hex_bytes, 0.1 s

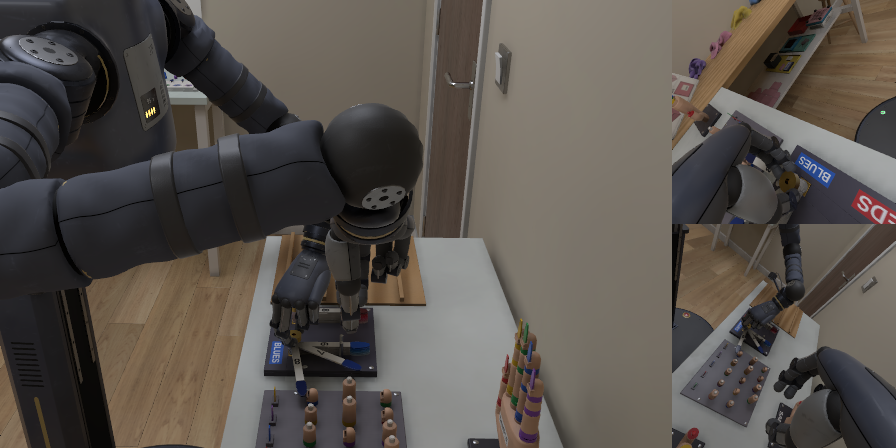R 16 366 551, 0 100 0, 6 0 100, 30, tips 15 25 124, 24 69 126, 6 70 126, -10 40 66, -22 39 59. L -65 651 902, 0 100 0, 48 0 88, 17, tips 15 -32 124, 24 -62 125, 6 -64 125, -10 -42 56, -22 -41 51. Camera 699, 0 45 89, 100 0 0

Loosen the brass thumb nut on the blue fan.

800800800800800800B0B8008008008008008008008008008008008008008008007FE7FC8047FF7F6584FB4800800800800800800800800800800800800800800800
